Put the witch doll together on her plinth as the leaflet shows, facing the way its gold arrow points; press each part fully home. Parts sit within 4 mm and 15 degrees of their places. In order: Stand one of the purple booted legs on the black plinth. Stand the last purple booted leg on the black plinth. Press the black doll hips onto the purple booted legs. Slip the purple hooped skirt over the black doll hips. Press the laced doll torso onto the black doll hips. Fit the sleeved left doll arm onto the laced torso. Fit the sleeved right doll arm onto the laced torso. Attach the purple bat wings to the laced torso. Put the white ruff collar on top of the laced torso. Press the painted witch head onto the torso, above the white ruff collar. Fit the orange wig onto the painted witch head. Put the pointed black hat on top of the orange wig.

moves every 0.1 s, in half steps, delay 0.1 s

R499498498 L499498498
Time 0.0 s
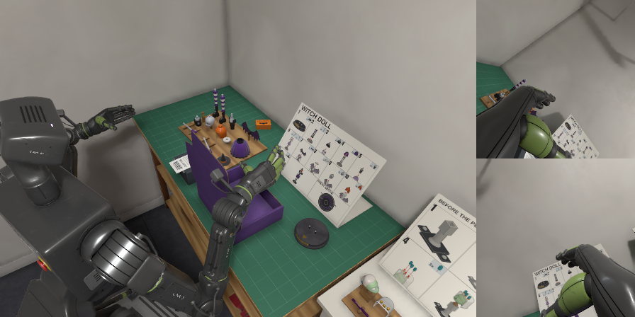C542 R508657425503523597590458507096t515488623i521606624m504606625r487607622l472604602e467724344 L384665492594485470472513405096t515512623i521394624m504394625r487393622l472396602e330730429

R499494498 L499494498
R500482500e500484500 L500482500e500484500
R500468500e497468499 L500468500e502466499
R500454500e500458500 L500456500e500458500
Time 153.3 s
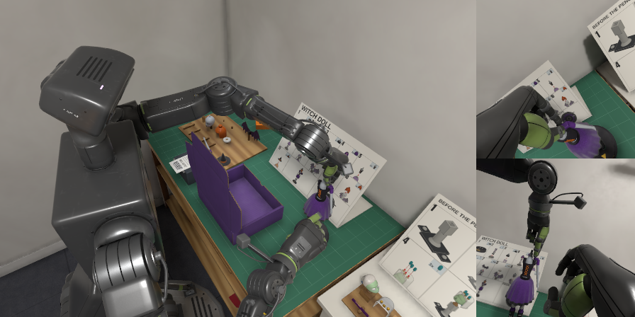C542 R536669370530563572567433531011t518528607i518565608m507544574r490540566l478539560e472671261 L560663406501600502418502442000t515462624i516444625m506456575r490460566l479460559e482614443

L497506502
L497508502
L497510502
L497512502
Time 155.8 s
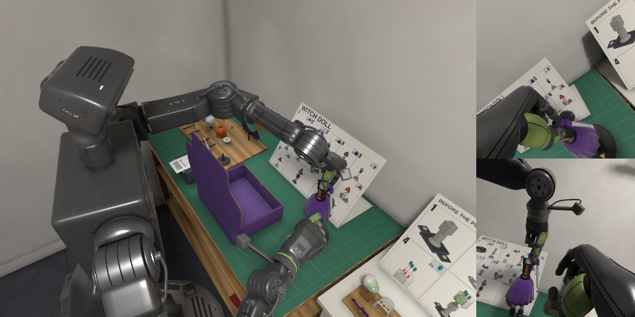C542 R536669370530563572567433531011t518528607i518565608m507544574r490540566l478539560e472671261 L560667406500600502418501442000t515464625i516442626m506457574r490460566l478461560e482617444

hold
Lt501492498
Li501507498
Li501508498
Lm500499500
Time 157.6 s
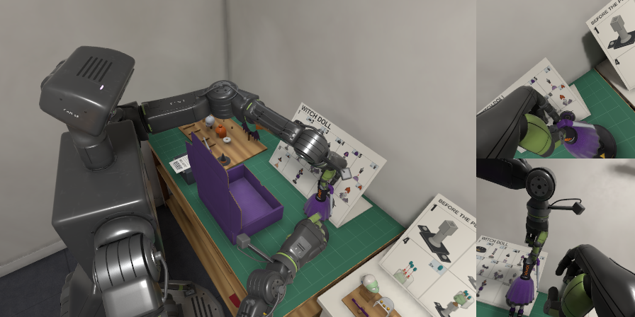C542 R536669370530563572567433531011t518528607i518565608m507544574r490540566l478539560e472671261 L560666406500600502419501442006t516468623i516438624m506456575r490460566l478461560e482617444

L497450502
L496452500t500501500
L497456499
L498470501
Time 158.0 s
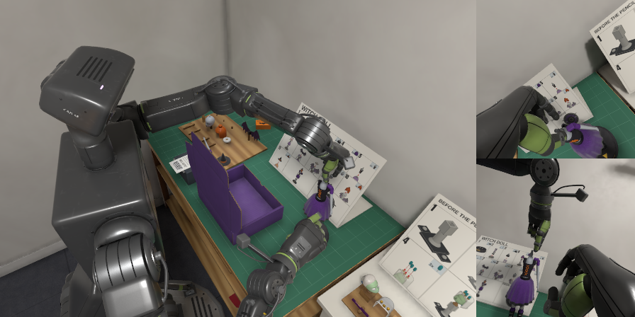C542 R536669370530563572567433531011t518528607i518565608m507544574r490540566l478539560e472671261 L560657406501600502418502442011t515471624i515435625m506456575r490460566l478461560e481613443

L497486502
hold
hold
hold
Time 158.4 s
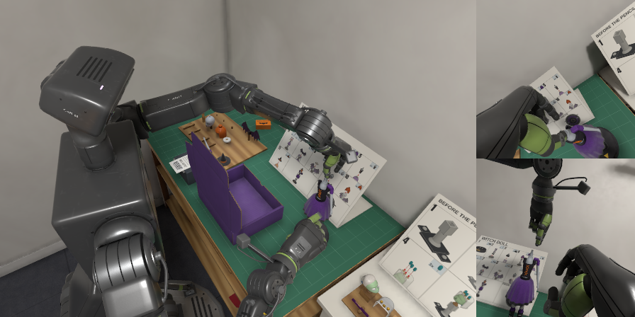C542 R536669370530563572567433531011t518528607i518565608m507544574r490540566l478539560e472671261 L560653406500600502418501442011t515472624i515435625m506456575r490460566l478461560e481611443

hold
Lt500501501i500498501
Lt500509502i499488502
Lt500523502i499474501
Lt500533499i500466498
Lt500530497i501473496
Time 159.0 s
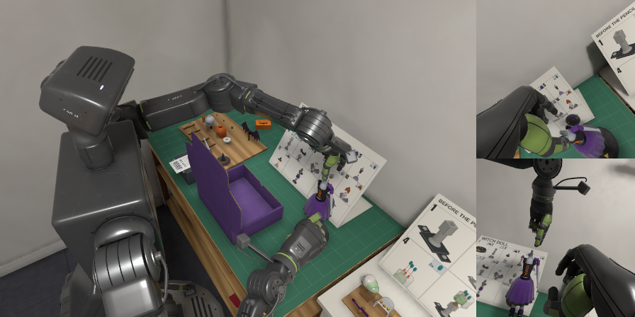C542 R536669370530563572567433531011t518528607i518565608m507544574r490540566l478539560e472671261 L560653406500600502418501442037t515488627i514415627m506456575r490460566l478461560e481611443

hold
hold
hold
Li500499500
hold
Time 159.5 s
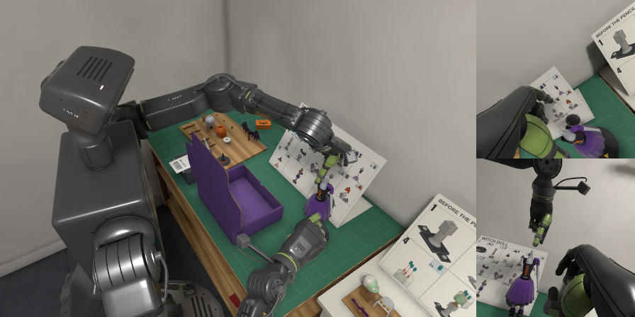C542 R536669370530563572567433531011t518528607i518565608m507544574r490540566l478539560e472671261 L560653406500600502418501442071t515511623i515395624m506456574r490460566l478461560e481611443

hold
hold
L483506528t500485501i500512502e492496527
L469518554502502499500t500489501
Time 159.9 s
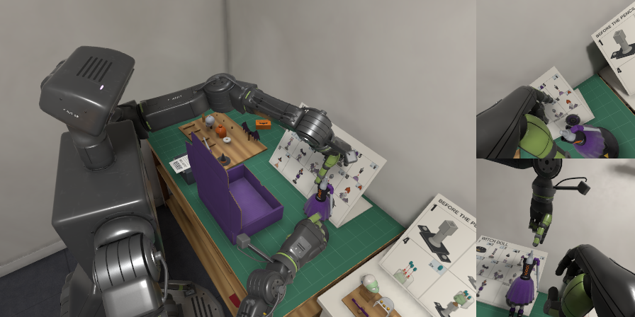C542 R536669370530563572567433531011t518528607i518565608m507544574r490540566l478539560e472671261 L560653406500600502418501442072t515512623i515394624m506456574r490460566l478461560e481611443

L458526576503502501500t500488499i500512500
L451532589t500492494i500511491
L451534592501500502500t501488487i500512486e459516587
L450534590502500503500t501489484i501511484e454512581
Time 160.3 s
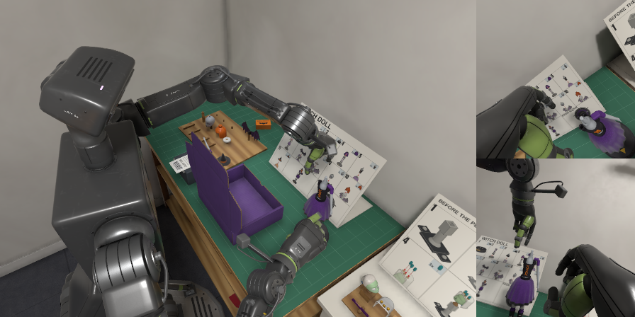C542 R536669370530563572567433531011t518528607i518565608m507544574r490540566l478539560e472671261 L552659421500600503418502443047t515496623i515412623m506456574r490460566l478461560e475613460

L450532587t501489488i501510490e449514577
L450534590502502503500t501488494i501510496e446514571
L451534592t501490498i501510499
L449532593501500502500i500502499
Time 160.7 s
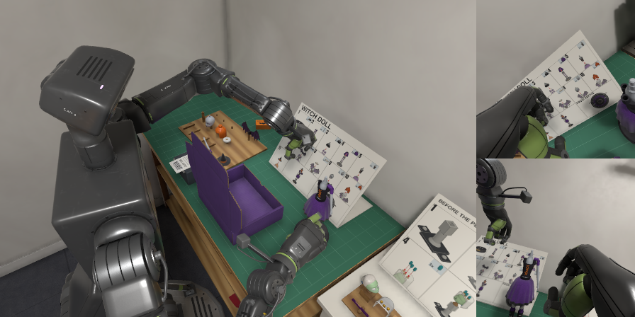C542 R536669370530563572567433531011t518528607i518565608m507544574r490540566l478539560e472670261 L541667441499600505418501443024t516480607i516427608m506456574r490460566l478461560e464615477

L451532592501500502500t500491497i501509496m500501498r500500498l501500498
L450534590504500503500t500497500i500504501m500501500r500500501l501500500
L446534588t500499498i501508498m500500499r500500499l500500499e431512545
L442536585501502502500t502488495i503516493m500500497r500500498l500500498
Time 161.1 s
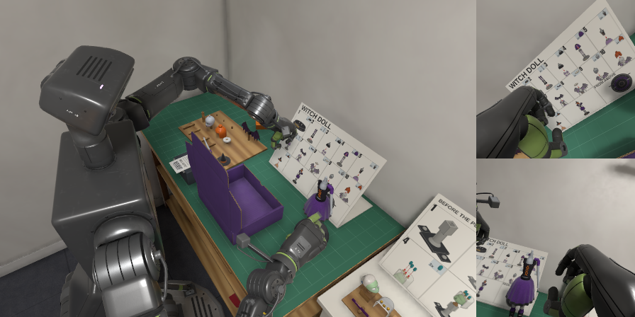C542 R536669370530563572567433531011t518528607i518565608m507544574r490540566l478539560e472670261 L530675461497600506417501444009t517470605i518436606m506457573r490460565l479461559e449620490

L438534581501502502500t500501500i500502500m500500501r500500501l500501500
L434534578502500503500t501492498i501505499m500500499r500500499l501500499
L430536576t500506503i498490505m500500502r500500502l500500502
L428534572503500501500e417514524
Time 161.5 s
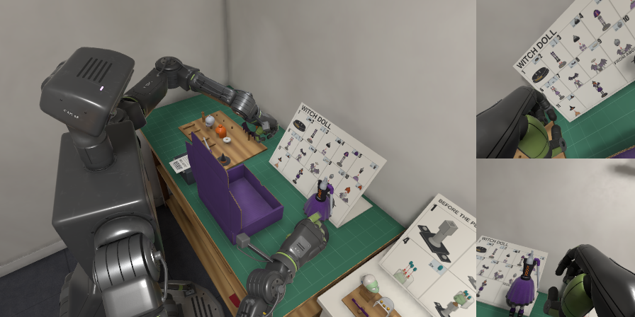C542 R536669370530563572567433531011t518528607i518565608m507544574r490540566l478539560e472671261 L517683479496600507417500444001t518466604i519443605m506457573r490460565l479461558e431624499

L426534569503502501500e411510518
L423534566503502501500e413510512
L418538562502500503500
L419534559
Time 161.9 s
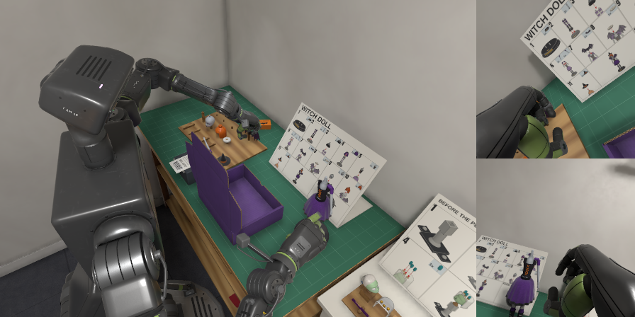C542 R536669370530563572567433531011t518528607i518565608m507544574r490540566l478539560e472671261 L501692495495599509416500445009t518470606i518436608m506457574r490460566l478461560e412627504

L420534561503500501500
L419534559503502501500
L419534559502502503500
L418536562
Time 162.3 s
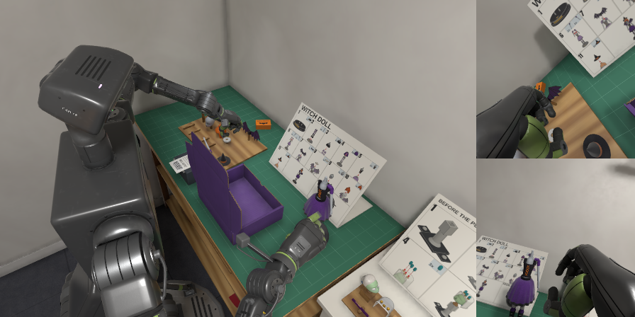C542 R536669370530563572567433531011t518528607i518565608m507544574r490540566l478539560e472670261 L483700509494599510416500446009t518471606i518436608m506457574r490460566l478461560e392629503

L417534560503500501500
L420534558503500501500
L431542552
L444550543501500502500
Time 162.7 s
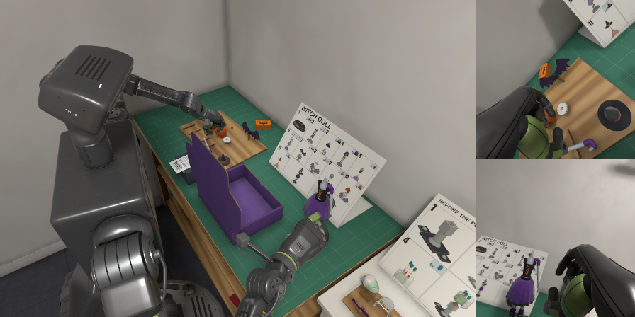C542 R536669370530563572567433531011t518528607i518565608m507544574r490540566l478539560e472670261 L465708522492599511416500446009t518471606i518436608m506457574r490460566l478461560e378629499

L465552527
L484550512
L497528502
L499508498
